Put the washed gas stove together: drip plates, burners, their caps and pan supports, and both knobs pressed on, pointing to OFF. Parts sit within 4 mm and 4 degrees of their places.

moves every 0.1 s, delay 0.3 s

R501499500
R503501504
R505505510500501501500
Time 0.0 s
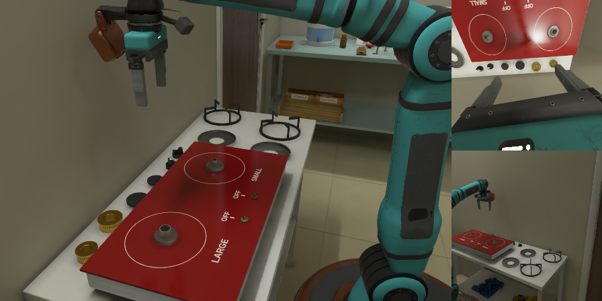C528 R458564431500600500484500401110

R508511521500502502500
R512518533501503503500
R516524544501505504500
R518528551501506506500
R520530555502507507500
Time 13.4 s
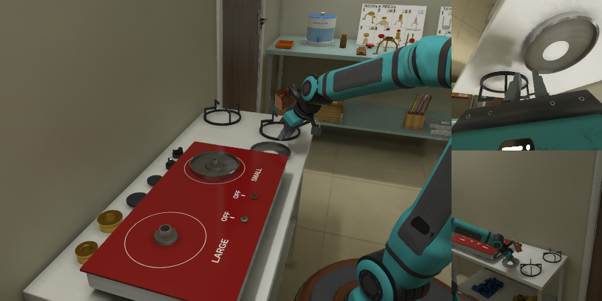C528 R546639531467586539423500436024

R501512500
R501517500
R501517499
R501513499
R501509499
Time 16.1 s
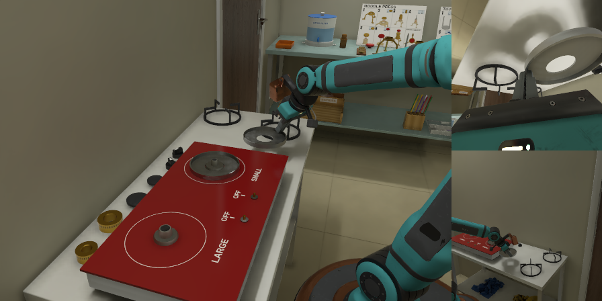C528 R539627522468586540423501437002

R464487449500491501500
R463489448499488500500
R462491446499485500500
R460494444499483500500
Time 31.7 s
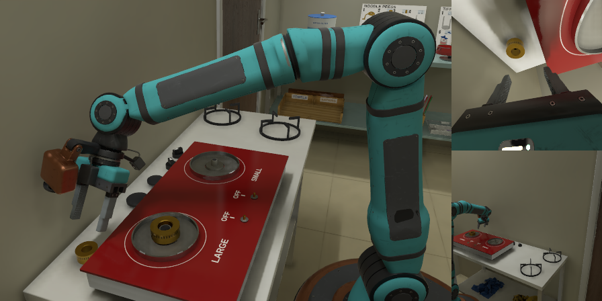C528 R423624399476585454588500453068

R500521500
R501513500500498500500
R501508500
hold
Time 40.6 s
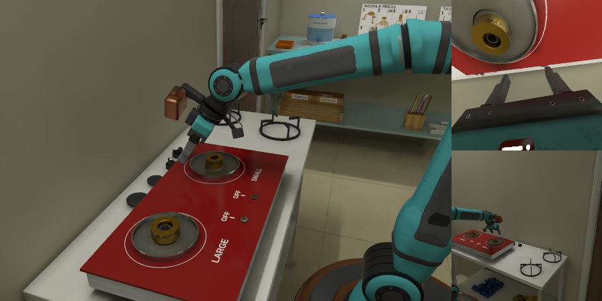C528 R467617462451586511479500402072

R463513489498523498500
R463515489498522498500
R466518489498520498500
R469521490499518498500
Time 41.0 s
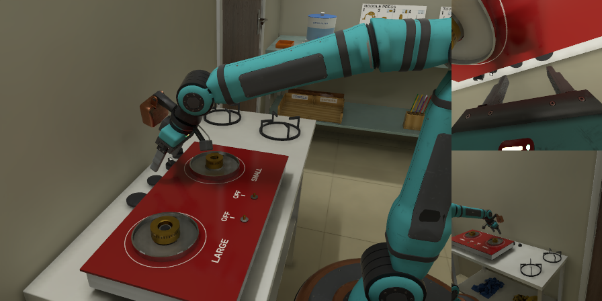C528 R454621458458588522454500411079

R475526492499516499500
R480528494499514499500
R488526496499511499500
R493521497499508499500
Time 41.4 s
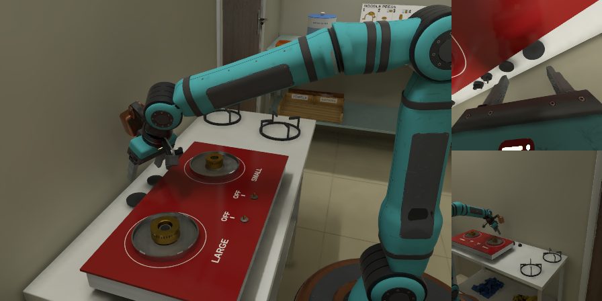C528 R441627455467590529434500425079

R498514499
R500508500
R501504500
hold
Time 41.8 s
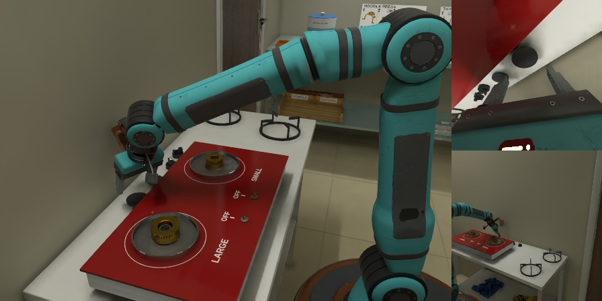C528 R436636453473590533424500436079

hold
hold
R501505500
R501511500
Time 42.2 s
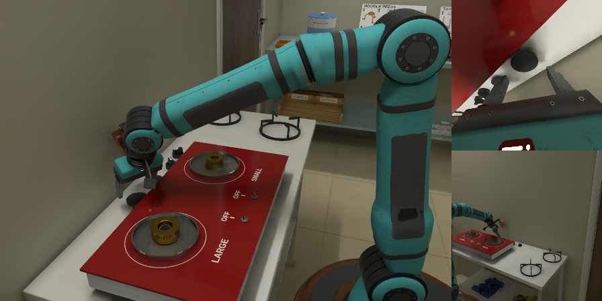C528 R436638453474591533423500437079

R501516500
R501515500
R501512500
R501508500
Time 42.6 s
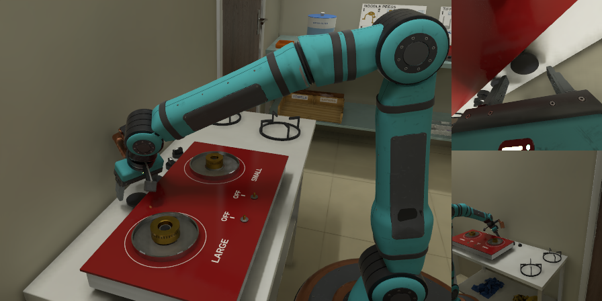C528 R436641453474591533423500437079

hold
R501501500
hold
R501499500500501500476
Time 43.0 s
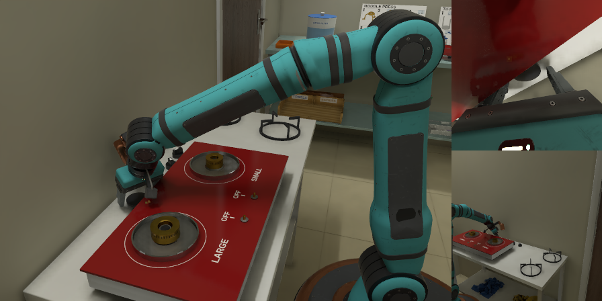C528 R436645453473591533423500437079

hold
hold
hold
hold
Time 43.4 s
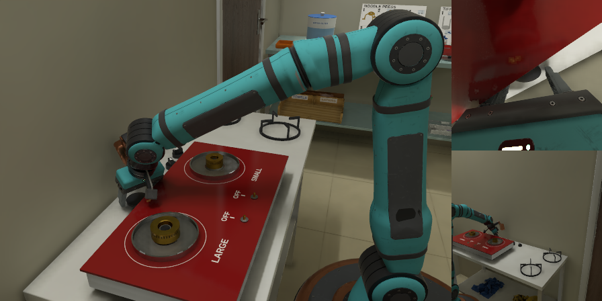C528 R436646453474591533422500437063

hold
R501491500500499501500
R501483499500497501500
R502471496500495500500
R504463493500493500500
R507460487500491500500
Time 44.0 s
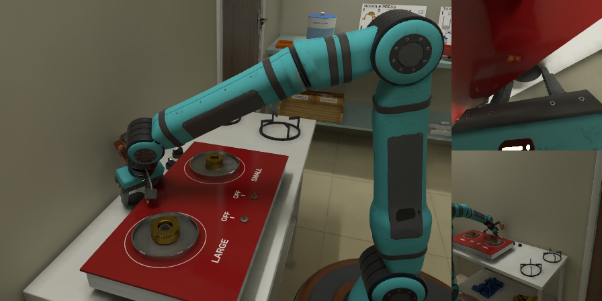C528 R436645453473591533422500437059

R509461482500490500500
R512465476500488500500
R515468470500487500500
R518472464500485500500
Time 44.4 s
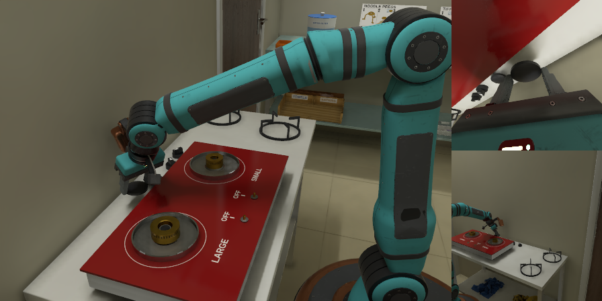C528 R437633450471591531428500431059

R521476459499484500500
R523480454499482500500
R525483449499481500500
R528485444500480500500
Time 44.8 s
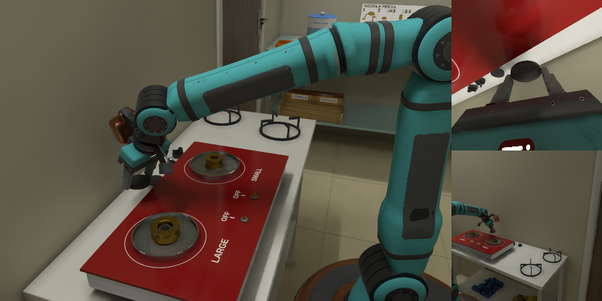C528 R442623440466590526440501420059

R530487441500479500500
R530489441499480500500
R530490443499482500500
R527493449499485500500
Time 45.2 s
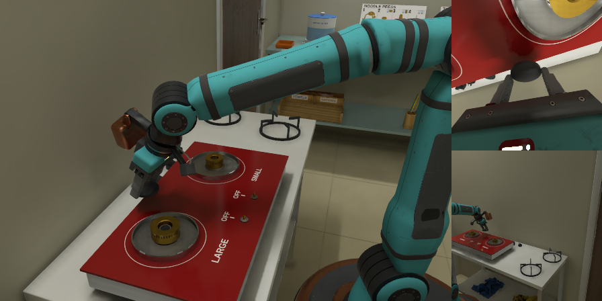C528 R450618422462591518459501409059

R523496456499488500500
R517500468499492500500
R511504479499495500500
R506505489499497500500
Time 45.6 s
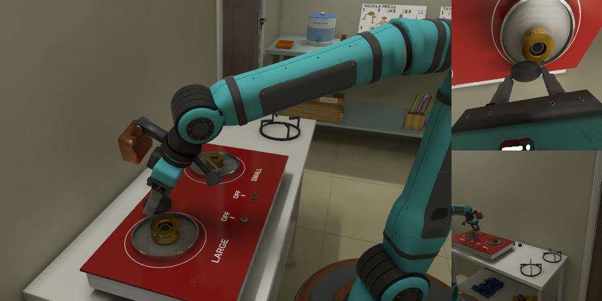C528 R460615404459590510478501402059

R503504495
R502502498500499500500
R501500500
hold
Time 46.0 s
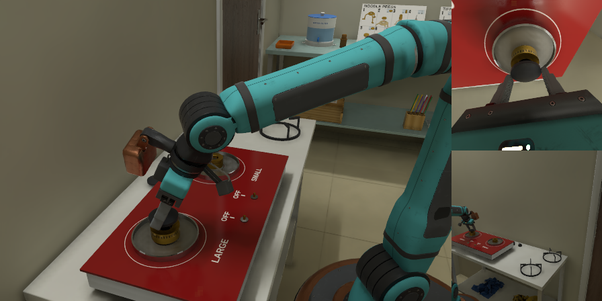C528 R463616396458591506485500401059

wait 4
R502499501
hold
hold
R501498501
hold
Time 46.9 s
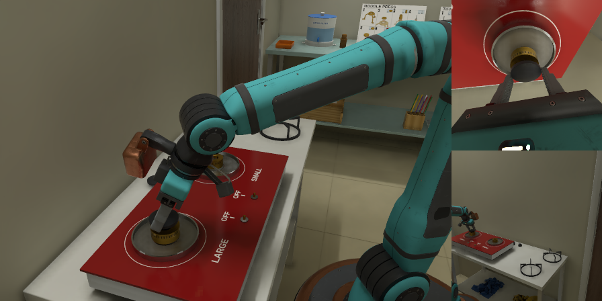C528 R463617396458591506485500401059

hold
R501502500
R501506500
R501508500
R501507500
R501505500
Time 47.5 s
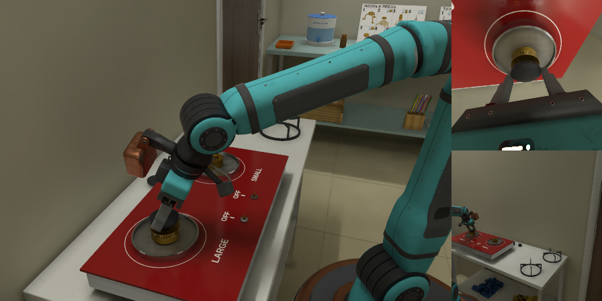C528 R463617397458591506485500401059

R501504500
hold
hold
hold
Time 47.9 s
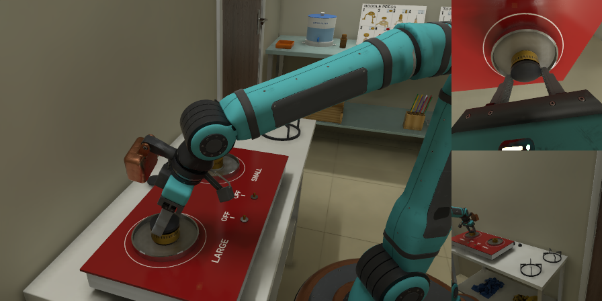C528 R463620397458591506485500401059

R501500500500500500515
hold
hold
hold
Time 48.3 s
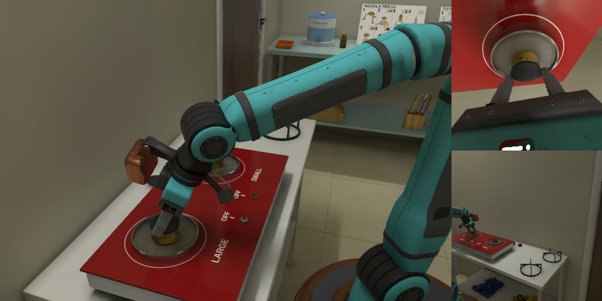C528 R463621396458591506485500401059

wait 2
R501491501
R500484502
R499480507500502500500
R497482515500504500500
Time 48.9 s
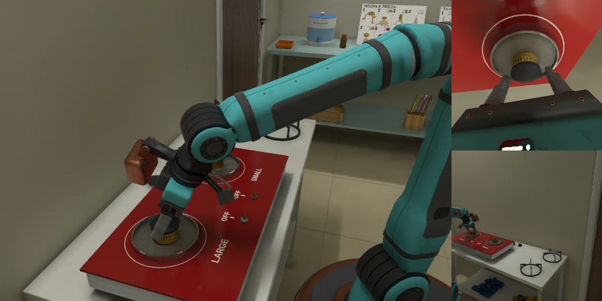C528 R464621396458591506485500401074

R493489530500506500500
R489495545500509500500
R486501557500512500500
R485505564500514500497
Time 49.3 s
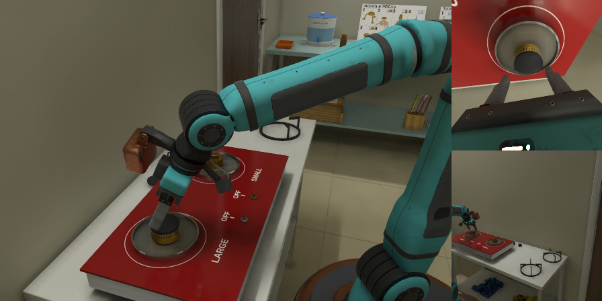C528 R463615399459591507483500402074

R485508567500516501500
R485509568501517501500
R485509567501518500500
R484510567501518500497
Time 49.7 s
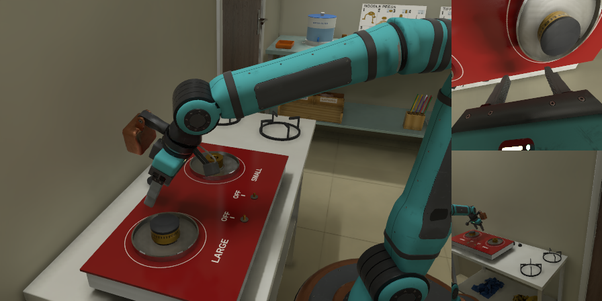C528 R458616418460591512470500405071

R484511568501518500500
R485512567501518500500
R486515566501518500500
R486517563501517500500
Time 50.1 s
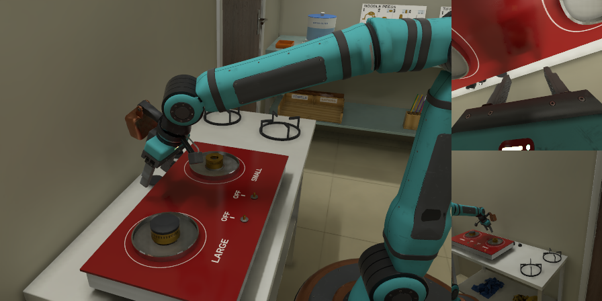C528 R452619441463591520451499413068

R487520556501514500500
R489522548501512500500
R492524537501509500500
R494525528501508501500
